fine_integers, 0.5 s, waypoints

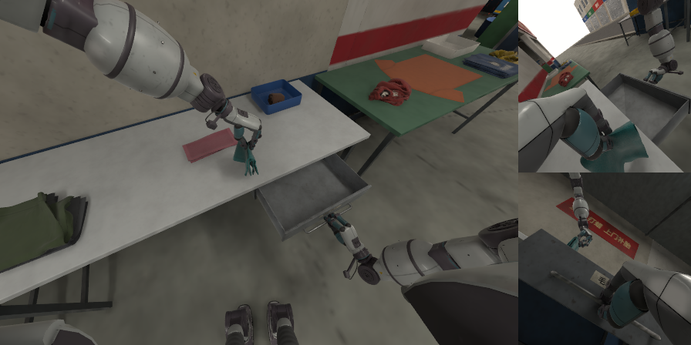R 418 -370 680, 85 34 -41, 38 15 91, 0, tips 22 50 152, 31 64 154, 6 63 153. L 650 -18 987, 0 -2 -100, -14 99 -2, 1, tips 23 -41 153, 30 -63 155, 7 -62 154. Base. Head -6 54. Camera 156 -7 1488, 58 -6 -81, -10 -100 0
41807,-36971,68003,12455,18422,11940,0,2197,5002,15196,3140,6402,15419,582,6321,15280,65047,-1841,98747,2263,-31319,242,139,2283,-4079,15335,3005,-6325,15512,723,-6192,15360,0,0,0,-996,9508

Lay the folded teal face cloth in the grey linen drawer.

41400,-37270,68204,12402,18441,11887,0,2546,8202,13678,2860,4081,14337,637,5675,14930,59572,-5401,98077,3384,-31227,100,0,2628,-8004,13630,2805,-3619,14181,716,-5188,14839,5,0,-1,-973,9491
